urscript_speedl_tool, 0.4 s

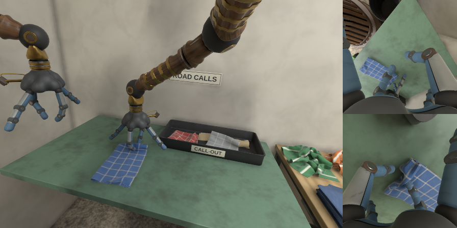R -148 460 735, -1 100 -1, -26 -1 -97, 42, tips 0 -31 179, 144 0 160, 0 30 178, -140 0 163. L -457 278 619, 0 100 0, -97 0 22, 40, tips 0 30 179, 146 0 158, 0 -29 179, -146 0 157. Base. Camera 485, 2 36 93, 100 -6 0

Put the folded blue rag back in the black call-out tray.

speedl(in_tool([-0.001, -0.001, -0.014, 0.00, 0.00, 0.00]), a=5) # right
rq_move(193) # right
set_thumb([0.000, -0.005, 0.000]) # right
set_index([0.001, 0.000, -0.003]) # right
set_middle([0.000, 0.004, 0.001]) # right
set_ring([0.000, 0.000, 0.000]) # right
speedl(in_tool([0.000, 0.000, 0.000, 0.00, 0.00, 0.00]), a=5) # left
rq_move(203) # left
set_thumb([0.000, 0.000, 0.000]) # left
set_index([0.000, 0.000, 0.000]) # left
set_middle([0.000, 0.000, 0.000]) # left
set_ring([0.000, 0.000, 0.000]) # left
set_base([0.000, 0.000, 0.000])
